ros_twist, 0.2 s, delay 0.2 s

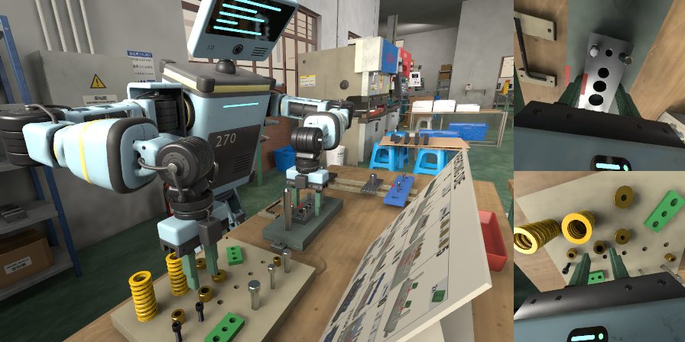R 444 -435 77, 1 0 -100, -9 100 0, 34. L 419 -34 44, 0 1 -100, 100 9 0, 58. Base. Camera 784 -653 377, -64 71 -28, 75 66 -6

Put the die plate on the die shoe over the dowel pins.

right_twist: {linear: {x: -0.003, y: 0.003, z: -0.076}, angular: {x: 0.00, y: 0.00, z: 0.00}}
right_gripper: {position: 0.034}
left_twist: {linear: {x: -0.004, y: 0.001, z: -0.013}, angular: {x: -0.01, y: -0.02, z: 0.00}}
left_gripper: {position: 0.073}
cmd_vel: {linear: {x: 0.000, y: 0.000}, angular: {z: 0.00}}
